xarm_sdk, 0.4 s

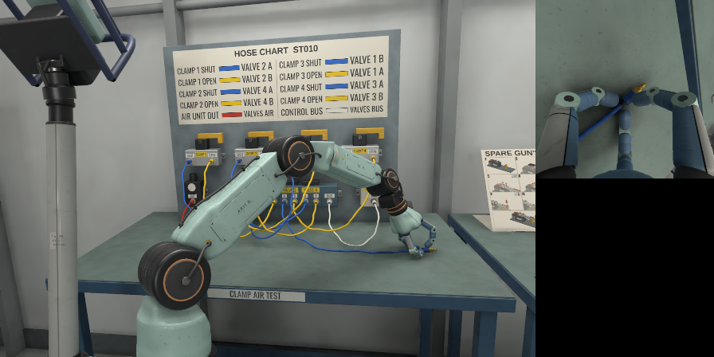R 430 -591 7, 8 -50 -86, -81 -54 24, 21, tips 0 -18 133, 17 10 133, -16 9 132. Base. Camera -699 -310 463, 97 16 -19, 15 -99 -4
arm.set_servo_cartesian([430.2, -590.8, 6.8, 164.4, -26.2, -49.0])
arm.set_gripper_position(128)
arm.move_thumb(0.0, -17.9, 132.8)
arm.move_index(17.1, 10.1, 132.8)
arm.move_middle(-15.8, 9.2, 132.4)
base.move(0.0, 0.0, 0.0)

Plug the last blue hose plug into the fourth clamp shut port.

arm.set_servo_cartesian([429.6, -590.3, -1.8, 164.4, -25.9, -49.1])
arm.set_gripper_position(68)
arm.move_thumb(0.0, -11.0, 132.7)
arm.move_index(16.3, 8.8, 132.9)
arm.move_middle(-9.4, 5.4, 132.4)
